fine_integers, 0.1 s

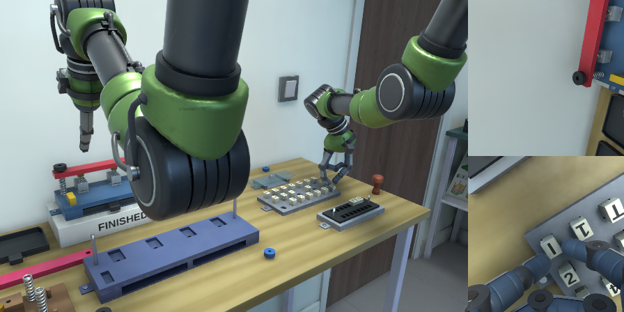R 506 -437 47, -1 7 -100, 44 90 6, 0, tips 0 -4 144, 12 21 146, -12 -22 98. L 636 221 303, 83 0 -55, -55 0 -83, 126, tips 0 75 145, 12 -74 147, -12 -74 147. Base. Camera -135 384 471, 77 -55 -34, -58 -82 2
50568,-43725,4653,-7057,-30367,-1018,0,0,-430,14352,1151,2137,14630,-1152,-2155,9792,63628,22081,30251,-16222,16260,-8711,12610,0,7519,14543,1151,-7408,14653,-1152,-7408,14653,0,0,0

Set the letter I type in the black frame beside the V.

50522,-43778,4366,-7087,-30371,-1024,0,0,-401,14410,1151,2126,14636,-1151,-2179,9821,63631,22104,30246,-16223,16258,-8715,12610,0,7519,14543,1151,-7410,14652,-1152,-7410,14652,-3,0,4
